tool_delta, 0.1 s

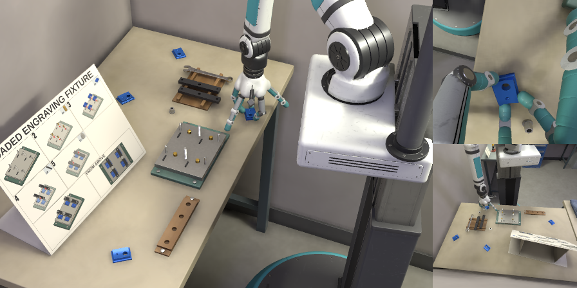R 117 1348 1524, 0 100 0, -51 0 86, 38, tips 0 -27 147, 105 -34 136, 16 21 146, -16 23 147, -105 -34 136. Base. Camera 1364, 1 70 72, 100 -1 0

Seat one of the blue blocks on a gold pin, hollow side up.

R500500501500500500486t500507497i494502504m496497498r504494498l505502504 B500500500
